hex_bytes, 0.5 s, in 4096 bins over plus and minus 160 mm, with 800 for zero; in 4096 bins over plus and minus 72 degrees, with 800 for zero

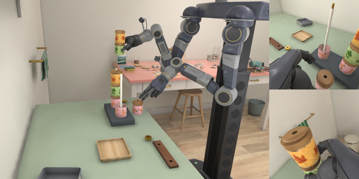R -80 213 1379, -68 58 -46, -56 0 83, 51, tips 15 13 125, 23 79 126, 7 79 125, -10 43 56, -22 42 51. L 69 427 1181, -58 79 20, 32 0 95, 82, tips 15 2 125, 24 -95 126, 7 -95 125, -10 -40 66, -22 -39 59. Base. Camera 1344, 1 32 95, 100 -3 0

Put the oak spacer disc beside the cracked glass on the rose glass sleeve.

800800800800800800A0E80080080080080080080080080080080080080080080080080080080080080042D7FF8807F27927807F27F6A8F5A3800800800800800800800800800
